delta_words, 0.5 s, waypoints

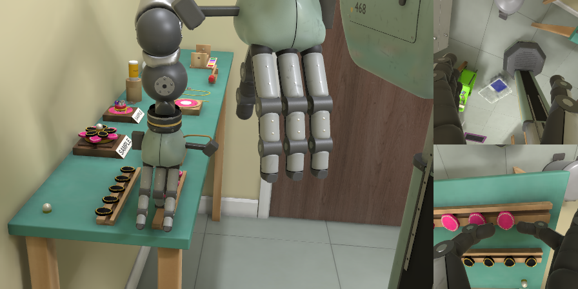R -78 461 822, 0 100 5, -8 5 -100, 27, tips 0 -23 129, 23 99 132, 0 22 131, -23 99 132. L 57 177 461, 0 100 0, -24 0 97, 126, tips 0 76 145, 23 -74 147, 0 -74 147, -23 -74 147. Base. Camera 488, 2 39 92, 100 -4 0

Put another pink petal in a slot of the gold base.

R left 2 down 11 ccw 1 open 1t500500500i500504497m500499500r500504497 L right 0 tipaway 0 B500500500
